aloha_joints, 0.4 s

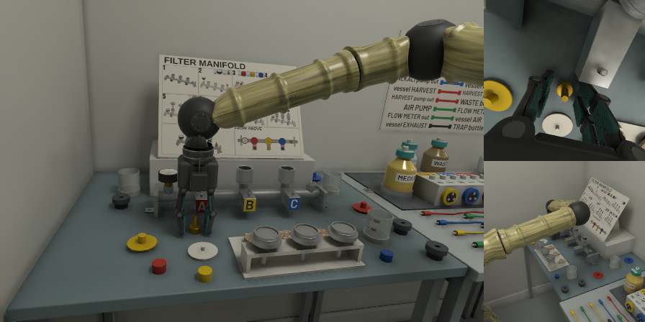R joints 99 20 66 91 98 69 -92, 771 32 25, 0 0 -100, -35 -94 0, 44. Torso joints 614. Camera 215 298 362, 79 -54 -29, -54 -84 8
[1.723, 0.357, 1.152, 1.596, 1.710, 1.201, -1.602, 0.39, 0.614]

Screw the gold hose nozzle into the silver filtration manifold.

[1.725, 0.354, 1.150, 1.595, 1.709, 1.204, -1.600, 0.12, 0.614]
